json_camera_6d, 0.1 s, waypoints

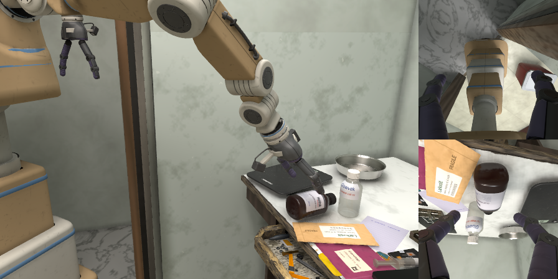R 228 97 786, 53 71 46, -40 -27 88, 82, tips 0 -51 146, 0 47 147. L -399 -203 1001, 0 95 30, 87 15 -46, 126, tips 0 75 146, 0 -74 147. Camera 430, 0 -95 -30
{"right": {"position": [0.228, 0.097, 0.786], "rotation": [-0.747, 0.651, -0.134, -0.395, -0.274, 0.877], "gripper": 0.082, "thumb": [0.000, -0.051, 0.146], "index": [0.000, 0.047, 0.147]}, "left": {"position": [-0.399, -0.203, 1.001], "rotation": [0.485, -0.264, 0.834, 0.875, 0.148, -0.461], "gripper": 0.126, "thumb": [0.000, 0.075, 0.146], "index": [0.000, -0.074, 0.147]}}

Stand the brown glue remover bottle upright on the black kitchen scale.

{"right": {"position": [0.231, 0.102, 0.785], "rotation": [-0.745, 0.654, -0.132, -0.396, -0.274, 0.876], "gripper": 0.059, "thumb": [0.000, -0.039, 0.146], "index": [0.000, 0.028, 0.145]}, "left": {"position": [-0.399, -0.203, 1.000], "rotation": [0.485, -0.265, 0.834, 0.875, 0.148, -0.461], "gripper": 0.126, "thumb": [0.000, 0.075, 0.146], "index": [0.000, -0.074, 0.147]}}
